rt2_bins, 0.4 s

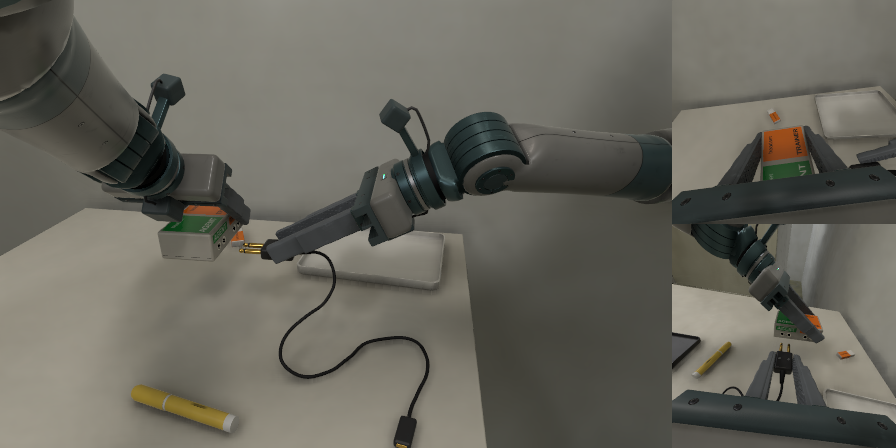R 635 225 109, 69 54 -47, 62 -79 0, 31. L 770 243 115, 48 -62 -62, -79 -62 0, 70. Camera 207 529 372, 67 -61 -41, -68 -73 -1

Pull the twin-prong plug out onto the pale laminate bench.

0 135 116 78 128 128 128 255 128 128 128 128 128 128 137
